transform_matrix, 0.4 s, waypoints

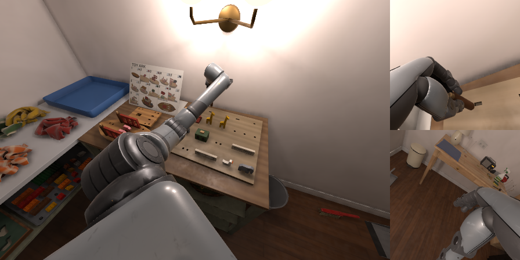R 423 -436 341, 0 0 -100, 36 -93 0, 96, tips 17 -13 122, 29 106 123, 6 107 125, -18 107 121. L 644 570 155, 0 0 -100, -67 -74 0, 9, tips 17 -33 123, 25 -58 125, 6 -59 125, -14 -42 57. Base. Head 52 46. Camera 101 63 613, 43 55 -72, 78 -62 0
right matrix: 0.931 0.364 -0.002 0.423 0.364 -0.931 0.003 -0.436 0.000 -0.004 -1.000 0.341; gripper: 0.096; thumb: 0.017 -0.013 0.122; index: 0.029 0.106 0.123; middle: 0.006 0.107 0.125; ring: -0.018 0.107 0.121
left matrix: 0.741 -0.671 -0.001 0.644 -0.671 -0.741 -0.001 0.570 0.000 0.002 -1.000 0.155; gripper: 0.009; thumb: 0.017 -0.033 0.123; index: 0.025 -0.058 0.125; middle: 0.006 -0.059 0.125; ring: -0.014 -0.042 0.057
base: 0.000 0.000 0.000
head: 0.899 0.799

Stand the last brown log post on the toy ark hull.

right matrix: 0.932 0.364 -0.001 0.423 0.364 -0.932 0.003 -0.436 0.000 -0.003 -1.000 0.341
left matrix: 0.741 -0.671 0.000 0.645 -0.671 -0.741 -0.001 0.570 0.001 0.001 -1.000 0.155; gripper: 0.000; thumb: 0.018 -0.050 0.118; index: 0.024 -0.050 0.122; middle: 0.006 -0.051 0.121; ring: -0.013 -0.042 0.058
base: 0.000 0.000 0.162
